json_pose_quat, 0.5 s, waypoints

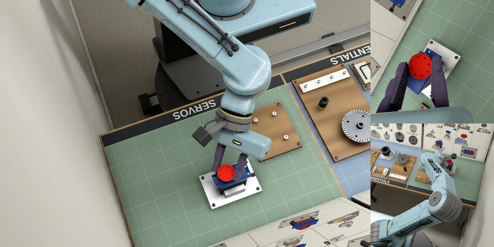R 548 -216 90, 53 -46 -71, -74 -66 -12, 32. Camera 825 -356 965, -40 11 -91, 35 94 -4
{"arm": {"position": [0.548, -0.216, 0.090], "rotation": [0.103, 0.834, -0.400, 0.366], "gripper": 0.032}}

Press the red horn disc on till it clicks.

{"arm": {"gripper": 0.047}}
